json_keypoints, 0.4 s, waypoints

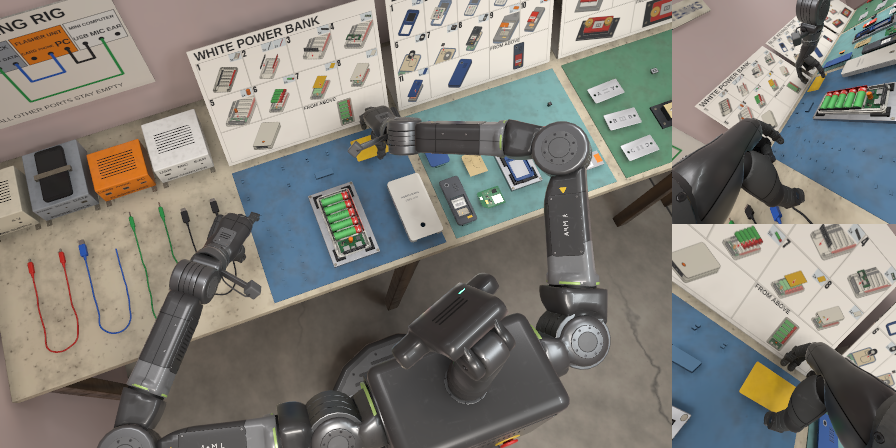R 640 -86 38, 1 0 -100, 100 0 1, 72, tips 15 4 124, 24 91 125, 6 90 125, -10 41 66, -21 39 60. L 484 266 102, 20 -17 -97, -74 62 -26, 50, tips 15 -3 125, 16 -91 125, 7 -44 74, -10 -40 66, -22 -39 59. Base. Camera 55 209 1279, 32 -10 -94, -34 -94 -1
{"right": {"points": [639.1, -86.7, 157.8, 594.1, -86.2, 37.4, 685.9, -86.0, 38.1], "thumb": [15.2, 3.7, 124.1], "index": [23.8, 90.7, 125.4], "middle": [6.4, 90.4, 125.4], "ring": [-9.8, 40.7, 65.7], "little": [-21.2, 39.1, 59.8]}, "left": {"points": [460.5, 286.3, 217.5, 458.3, 287.9, 92.5, 510.0, 244.6, 110.5], "thumb": [15.3, -2.7, 124.6], "index": [15.6, -91.3, 125.4], "middle": [6.5, -43.6, 73.8], "ring": [-9.8, -40.0, 66.0], "little": [-21.6, -39.3, 59.0]}, "base": [0.0, 0.0, 0.000]}

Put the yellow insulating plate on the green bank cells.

{"right": {"points": [638.4, -88.5, 145.8, 596.9, -88.1, 25.4, 682.2, -88.6, 26.2], "thumb": [15.2, 5.9, 124.1], "index": [23.8, 88.7, 125.4], "middle": [6.4, 88.4, 125.4], "ring": [-9.8, 40.9, 66.1], "little": [-21.2, 39.1, 58.8]}, "left": {"points": [460.9, 286.1, 217.2, 458.5, 287.8, 92.2, 510.5, 244.3, 110.3], "thumb": [15.3, -2.6, 124.6], "middle": [6.5, -44.0, 73.2], "ring": [-10.0, -39.9, 65.3], "little": [-20.8, -39.3, 58.5]}, "base": [0.0, -0.1, 0.000]}
